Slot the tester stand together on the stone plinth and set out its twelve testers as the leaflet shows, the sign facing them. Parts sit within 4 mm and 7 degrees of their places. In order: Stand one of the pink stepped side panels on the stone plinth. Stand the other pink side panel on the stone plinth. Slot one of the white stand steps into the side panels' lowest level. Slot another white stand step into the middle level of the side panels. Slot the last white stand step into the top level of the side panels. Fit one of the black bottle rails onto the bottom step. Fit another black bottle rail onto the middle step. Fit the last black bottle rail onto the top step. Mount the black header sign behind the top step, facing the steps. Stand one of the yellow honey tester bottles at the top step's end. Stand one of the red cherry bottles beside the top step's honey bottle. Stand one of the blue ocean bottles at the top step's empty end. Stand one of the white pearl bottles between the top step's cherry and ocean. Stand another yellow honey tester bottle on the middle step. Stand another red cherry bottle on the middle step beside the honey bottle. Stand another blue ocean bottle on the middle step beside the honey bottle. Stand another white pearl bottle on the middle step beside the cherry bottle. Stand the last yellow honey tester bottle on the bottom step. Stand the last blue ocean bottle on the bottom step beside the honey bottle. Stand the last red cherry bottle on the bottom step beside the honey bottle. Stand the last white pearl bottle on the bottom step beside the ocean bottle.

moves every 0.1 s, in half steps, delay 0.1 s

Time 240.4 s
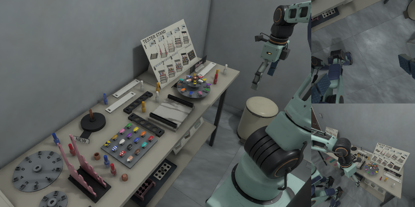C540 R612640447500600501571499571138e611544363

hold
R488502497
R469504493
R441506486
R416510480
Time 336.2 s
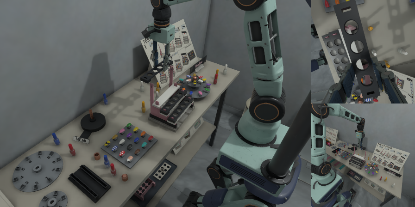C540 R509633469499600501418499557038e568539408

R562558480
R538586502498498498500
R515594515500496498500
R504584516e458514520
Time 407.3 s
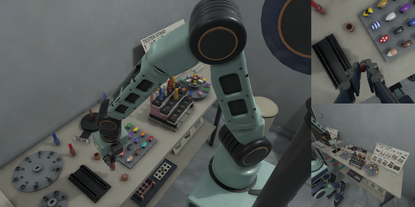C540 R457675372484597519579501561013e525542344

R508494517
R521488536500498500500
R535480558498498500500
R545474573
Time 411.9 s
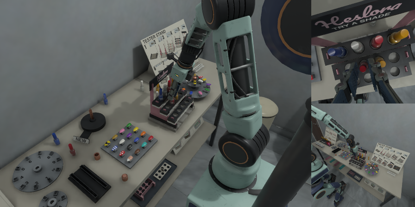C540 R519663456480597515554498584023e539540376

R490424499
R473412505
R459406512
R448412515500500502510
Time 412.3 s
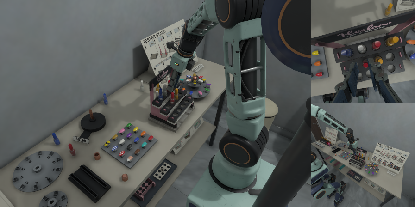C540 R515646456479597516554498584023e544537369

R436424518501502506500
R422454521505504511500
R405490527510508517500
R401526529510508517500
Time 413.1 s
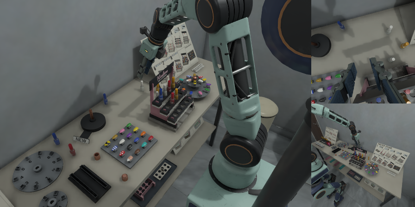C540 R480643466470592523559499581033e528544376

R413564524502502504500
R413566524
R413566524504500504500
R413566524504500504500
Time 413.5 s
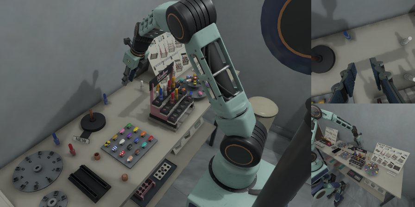C540 R461656471468592524560500580033e514554384

R413564524504502504500
R417562524e441564527
R426556521502500504500e450562523
R442546519
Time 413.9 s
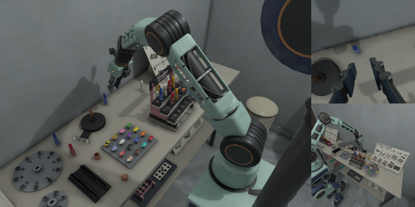C540 R442669476467591525560500580033e502567390

R459532512502500502500
R477518508502502502500
R490508503
hold
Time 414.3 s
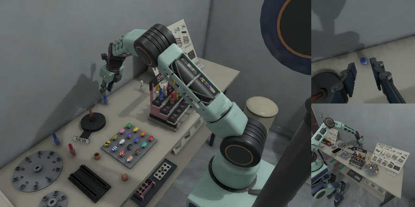C540 R435675478466590526561500580033e498573392

hold
hold
hold
R496512504502498500500
R491526509
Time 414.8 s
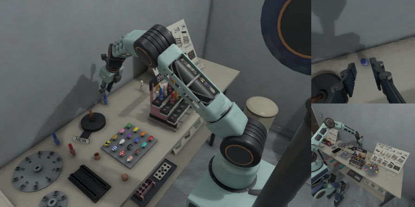C540 R434675478465590526561500579033e498573392

R489534511
R487534511
R489528509
R493520507
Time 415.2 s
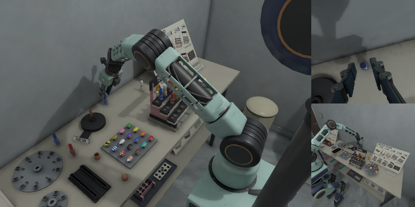C540 R432683480465590526560500580033e496579395

R498508504
hold
hold
R500500500500500500475
hold
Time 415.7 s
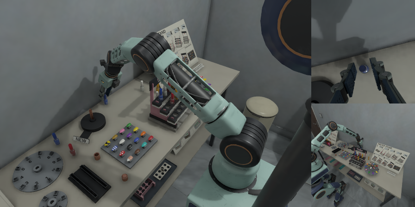C540 R431684481465590527560500580033e495580396

hold
hold
hold
hold
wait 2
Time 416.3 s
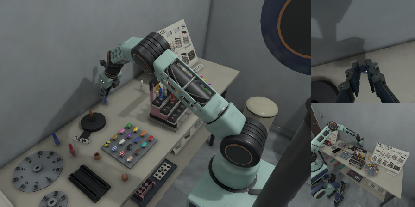C540 R431684481465590527560500580013e495580396

R500498500
R500488500500500500495
R500476500
R500464500
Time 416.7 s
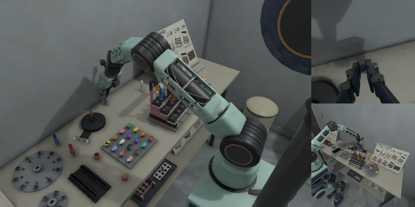C540 R431683481465590527560500580013e496579395

R500460500
R500466500
R500476500
R500490500
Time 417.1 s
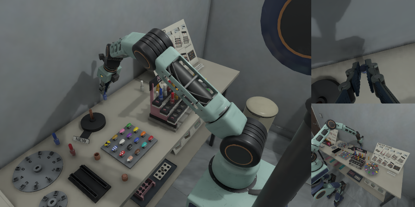C540 R431675481465590527560500580013e497576394

hold
hold
hold
R514488497
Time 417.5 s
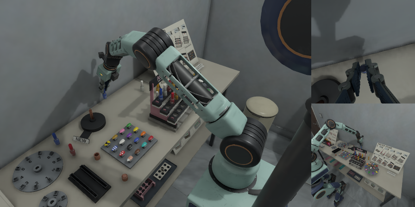C540 R431674481465590526560500580013e497576394

R533472495
R555450495
R571438493
R581430492
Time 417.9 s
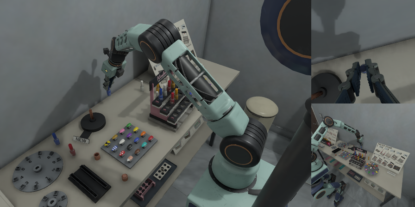C540 R442665480465590527560500580013e504566391

R581428490
R579432492e547448470
R579430492
R579432490
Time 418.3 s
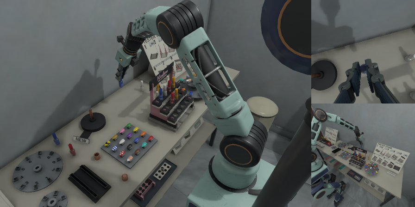C540 R457652478465590527560500580013e513556386

R581430492
R579430492
R579432492
R581432492
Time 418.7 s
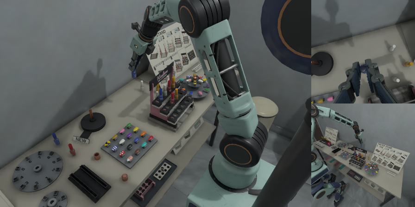C540 R477635476465590527560500580013e529544378

R585436492
R589446492
R593456491500498500500
R599470489500496500500
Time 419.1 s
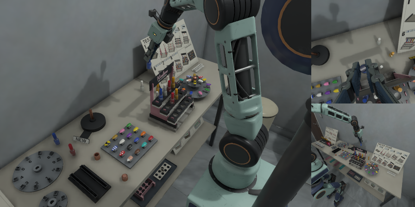C540 R496623474465590527560499580013e541539372

R603484490500496498500
R603506492500494498500
R597526491500494498500
R579554495500496498500
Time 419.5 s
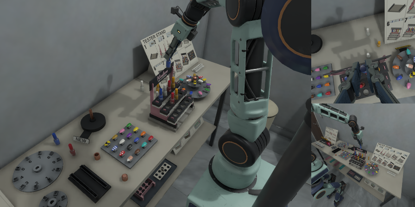C540 R519623472464590526556499583013e549537370

R558578498
R534596501500498500500
R518602502e472518545
R510596503500498498500
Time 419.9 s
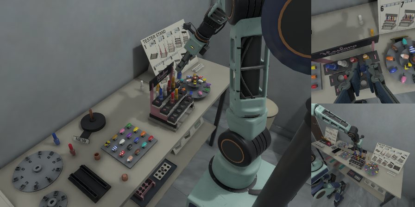C540 R528643472463589525555499584013e546539377

R506582501
R506560501
R504536502
R502516500
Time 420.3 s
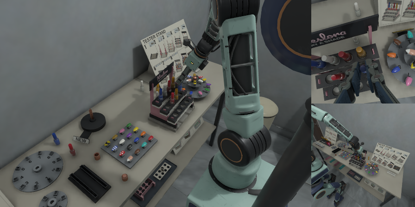C540 R529656473464590525554498584013e543542384

hold
hold
hold
R500506498502500500500
R502514498
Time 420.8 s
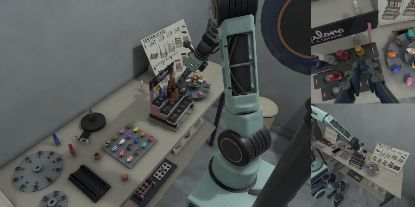C540 R529657473464590525554498584013e543543385

R502516498502500500500
R500516498
R500518500
R500520500
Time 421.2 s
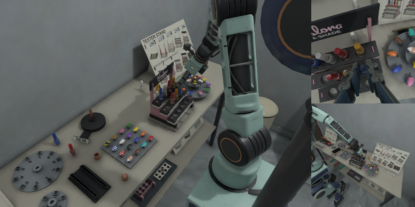C540 R529661472464589526554497584013e543543386

R500518500
R500512500
hold
hold
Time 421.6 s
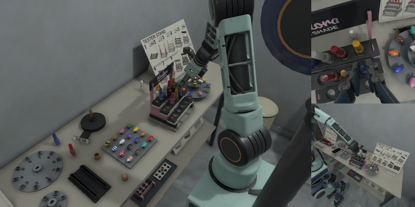C540 R529664472464589526554497584013e542544388

hold
R500502500500500500510
hold
hold
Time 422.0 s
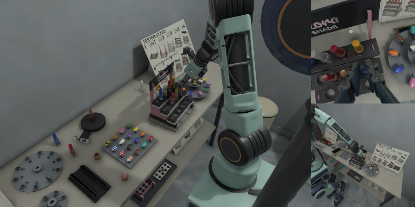C540 R529664472464589526554497584021e542544388

hold
R504490496
R511472491
R511448491498500498500
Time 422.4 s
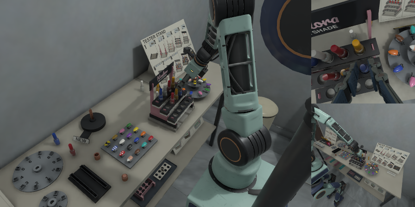C540 R530662471464589526554497584023e543543386

R507426495496502496500
R493414505494502495500
R480408516495504493500
R463418533493504491510
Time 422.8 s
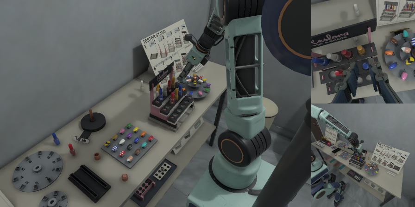C540 R529644472468591524556498583023e545539377

R443432549493504491500e458514520
R430454560493502493500e442528543
R421474565493502493500
R423500565494504495500
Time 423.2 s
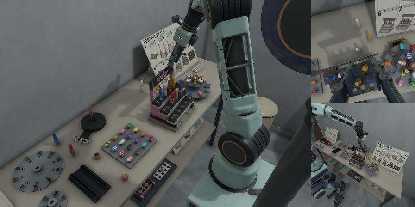C540 R515632484474595520558499582033e535545385

R424532561496502496500
R433558552498502498500
R439578544498502498500
R446586541
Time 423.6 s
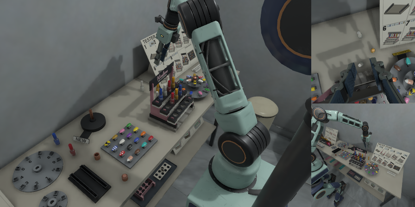C540 R500643495478596517559499581033e523557398

R446588537500502500500
R446588537498502498500
R446588537e461574549
R450584537498500498500
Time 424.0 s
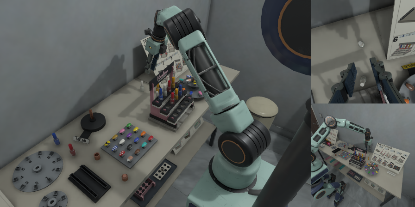C540 R490659502480597515560500580033e518567406

R455576532
R465558525500502500500
R476540518
R487522511
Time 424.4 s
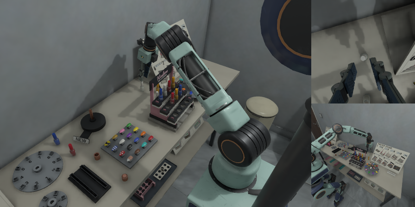C540 R481674509481597514561500580033e512584416

hold
hold
hold
hold
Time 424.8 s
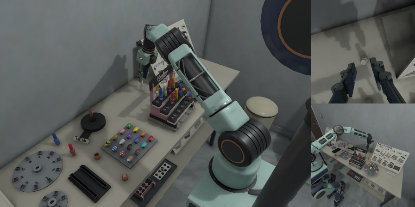C540 R480675509481597515561500579033e512585416

R498512504
R497526506
R495534508500500498500
R495534506
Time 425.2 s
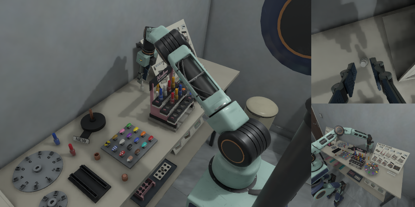C540 R479680510481597515561500580033e511588418

R496528504
R498520502
R498508502
R500502502
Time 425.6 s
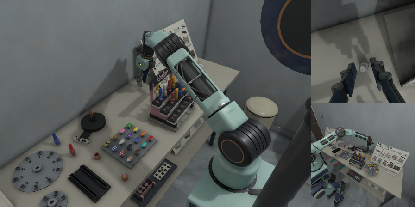C540 R479684511481597515561500580033e511591419

hold
R502500500500500500475
R500500500
hold
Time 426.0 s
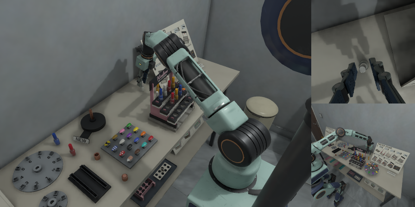C540 R479684511481597515561500580026e511591419

hold
hold
hold
R500498500500500500495
R500488500
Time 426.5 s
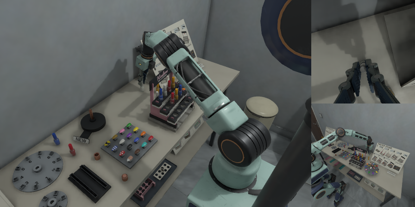C540 R479684511481597515561500580012e511591419

R500476500
R500464500
R500460500
R500466500
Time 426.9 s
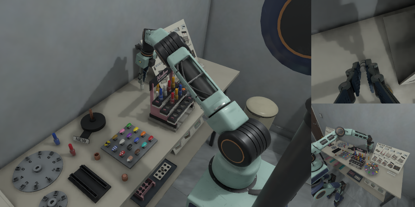C540 R479680511481597515561499580012e511589418

R500476500
R500488500
hold
hold
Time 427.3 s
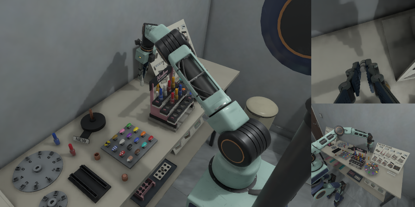C540 R479674511481597515561500580012e512587417

R505486490
R510466479e496466476
R518442464e498444462
R522428454e505430452
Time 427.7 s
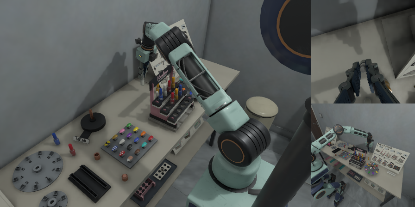C540 R480670508481597515561499580012e512579413

R527416448e513426447
R527414448e517432447
R525418448e519438448
R527416448e523440446
